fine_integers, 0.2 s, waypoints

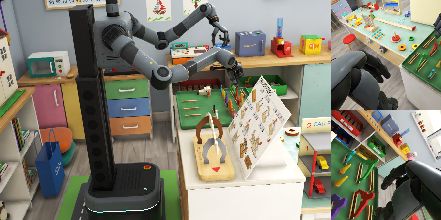R 684 -83 130, 30 8 -95, 32 93 18, 23, tips 17 19 123, 26 73 125, 6 44 75, -13 40 67. L 633 275 254, -22 -25 -94, -92 36 12, 42, tips 17 -17 124, 26 -76 125, 6 -76 124, -13 -40 66. Base. Camera 343 -1961 814, -2 92 -40, 100 0 -6
68353,-8348,12996,5024,28089,1873,2300,1659,1895,12333,2593,7326,12466,560,4363,7501,-1313,4049,6654,63308,27453,25444,16068,-23082,1099,4233,1700,-1742,12371,2619,-7616,12504,560,-7633,12448,-1313,-4036,6621,0,0,0

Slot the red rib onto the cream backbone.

69088,-6459,12689,4371,28127,1846,2273,1643,1866,12336,2540,7336,12462,560,4435,7510,-1328,4045,6613,63309,27343,25486,16006,-23089,1163,4310,1693,-1695,12373,2672,-7617,12504,560,-7683,12443,-1321,-4035,6631,-2,-2,-7
